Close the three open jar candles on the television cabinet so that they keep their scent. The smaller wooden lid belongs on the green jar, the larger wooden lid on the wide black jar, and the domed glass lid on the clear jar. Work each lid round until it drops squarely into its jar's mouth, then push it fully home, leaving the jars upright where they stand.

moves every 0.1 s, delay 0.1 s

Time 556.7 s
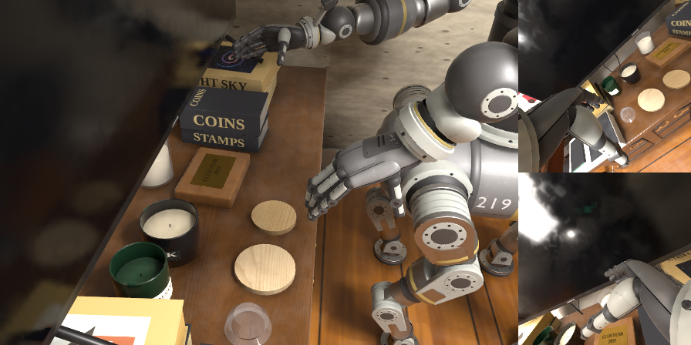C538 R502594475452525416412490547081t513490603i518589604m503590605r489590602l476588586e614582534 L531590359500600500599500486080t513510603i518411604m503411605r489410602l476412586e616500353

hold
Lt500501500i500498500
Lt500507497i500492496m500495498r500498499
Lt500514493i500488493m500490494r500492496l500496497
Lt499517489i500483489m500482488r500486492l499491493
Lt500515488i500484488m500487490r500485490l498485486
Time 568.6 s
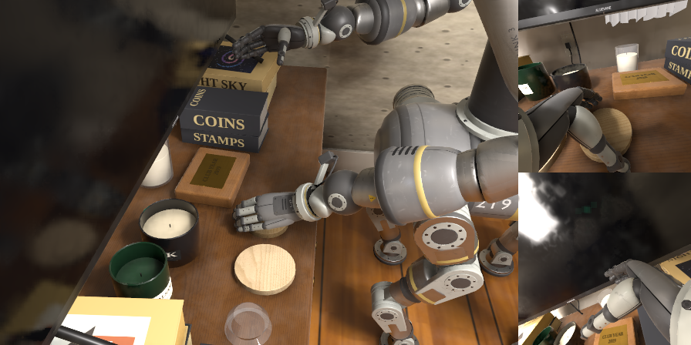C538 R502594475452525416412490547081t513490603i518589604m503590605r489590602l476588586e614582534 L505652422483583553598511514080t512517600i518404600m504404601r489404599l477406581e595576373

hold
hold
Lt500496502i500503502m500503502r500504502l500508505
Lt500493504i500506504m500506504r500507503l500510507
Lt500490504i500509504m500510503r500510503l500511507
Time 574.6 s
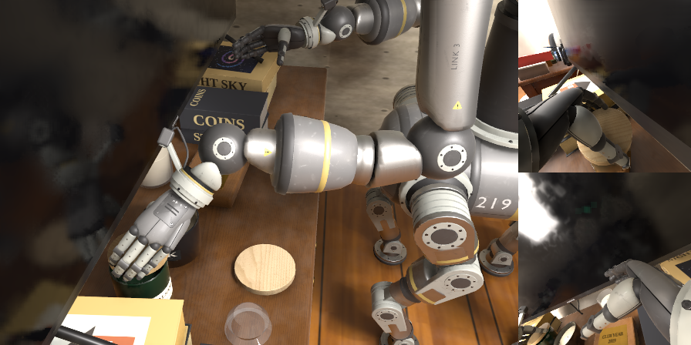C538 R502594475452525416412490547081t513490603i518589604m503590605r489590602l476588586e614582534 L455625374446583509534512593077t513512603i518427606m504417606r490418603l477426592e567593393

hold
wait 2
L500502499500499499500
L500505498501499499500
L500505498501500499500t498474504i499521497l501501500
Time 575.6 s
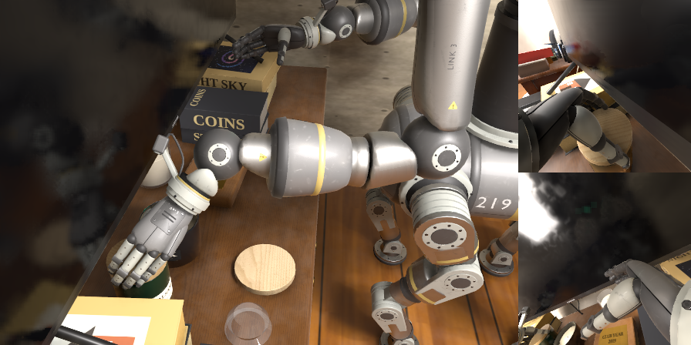C538 R502594475452525416412490547081t513490603i518589604m503590605r489590602l476588586e614582534 L455627373447584510533510594077t513512603i518427606m504417606r490419603l477426592e565593394

L500508500500500499500e499499498
L500510500e499499494
L500511500e500499495
L501513500t496474504l501500500
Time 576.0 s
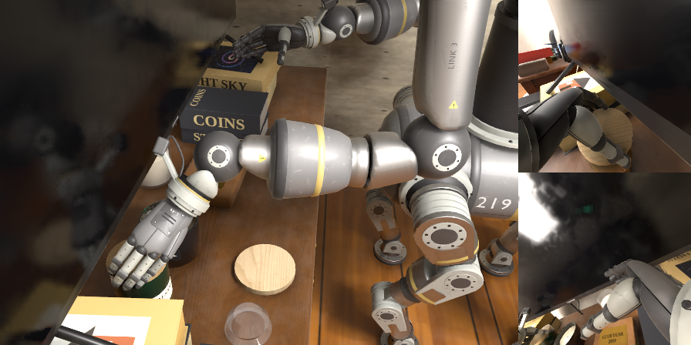C538 R502594476452525416412490547081t513490603i518589604m503590605r489590602l476588586e614581534 L454628373447584509533510594077t514512603i519428606m504417606r490419603l478426592e565593393

L501515500t499466504i498516498r500503500l499498500
L500517500
L499501500500500499500
hold
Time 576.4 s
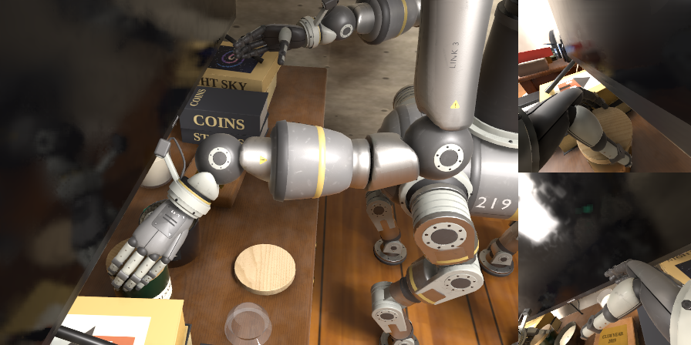C538 R502594476452525416412490547081t513490603i518589604m503590605r489590602l476588586e614581534 L454629373446584509533511594077t517512603i520427605m504417606r490419602l477425592e565593392

hold
hold
L500502499
hold
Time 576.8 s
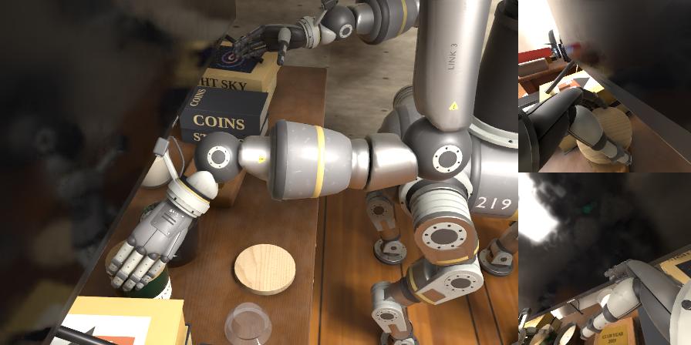C538 R502594475452525416412490547081t513490603i518589604m503590605r489590602l476588586e614582534 L454628373447584510533510594077t516510603i519426605m503416606r489418602l476424592e565593392

L501502500500499499500
L501500500t499469503m500506500r501505500
L500499499
hold
hold
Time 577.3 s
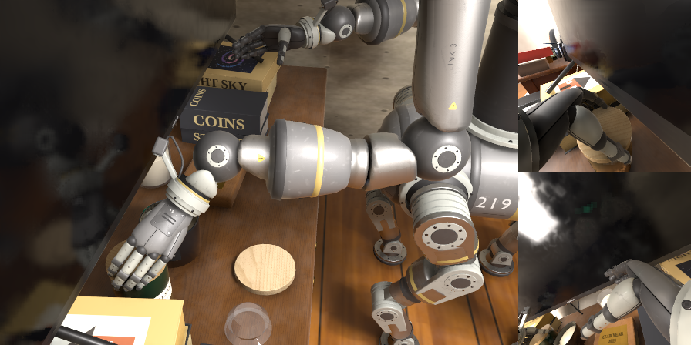C538 R502594475452525416412490547081t513490603i518589604m503590605r489590602l476588586e614582534 L454628373447585509532510594076t516510604i519425605m503416606r489418602l476424592e565593393

L500501500t499475503i499517499
L500503500t500490502i500507500m500502500r500502500
Lt500501500i500499500m500499500r500499500
Ll500499500
Lt499500499i500498500m500499500r500499500
Lt500500499m500499500r500499500l500498499
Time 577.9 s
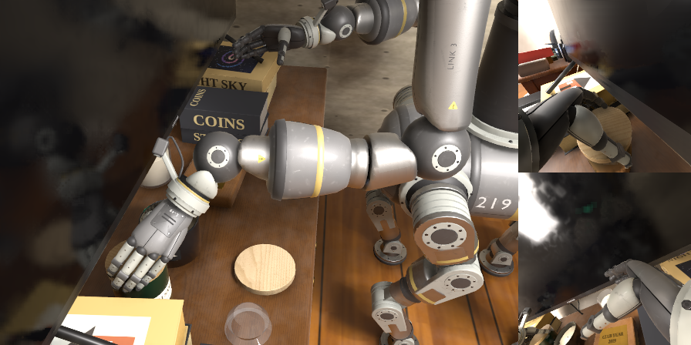C538 R502594475452525416412490547081t513490603i518589604m503590605r489590602l476588586e614581534 L454628372447584509532510594080t516512603i519425605m503414606r489417602l476424591e565593393

Lt499501498i500497500m500497500r500497500l500497499
Lt499506496i499491500m500494499r500493500l500494497
L501502501t497510495i499486499m500491496r501487497l500490495
L503493500i498479495r501489496l500486492
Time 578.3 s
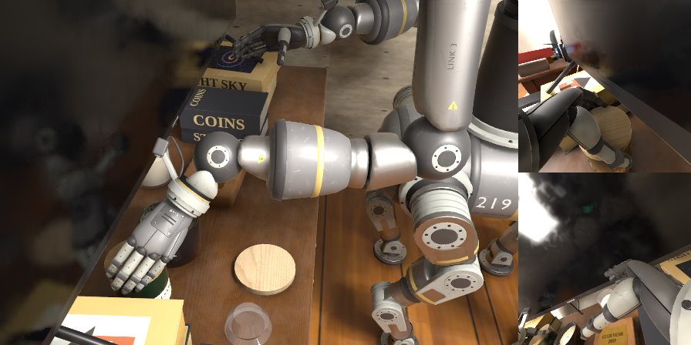C538 R502594475452525416412490547081t513490603i518589604m503590605r489590602l476588586e614581534 L454628372447584509532510594080t516515600i519419605m503410605r489412602l476421590e565593393

L507480498t498504498i498484493m501495497l500489493
L519479501499504498500t499500500i499493496
L533489507498508494500t502498501i500498498l500496497e531490483
L542500512496511492500t501498502e538487482
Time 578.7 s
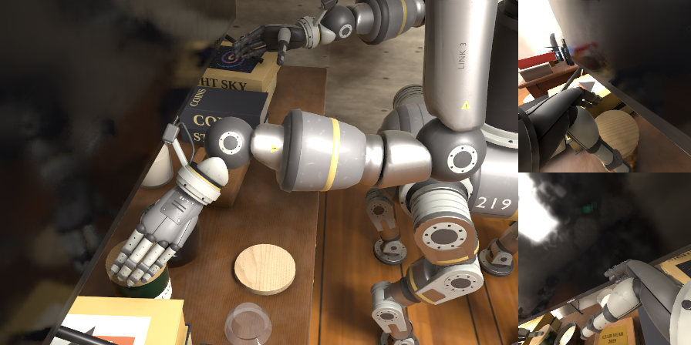C538 R502594475452525416412490547081t513490603i518589604m503590605r489590602l476588586e614581534 L461622373450586510536510593080t513521597i517405601m503404602r490403598l477412585e569592391

L545509515495513491500t500497501e541485485
L544515516495513490500t500498501e538484487
L541519517495514490500t498498500l499497498e532483488
L537523518495514490500e526485489
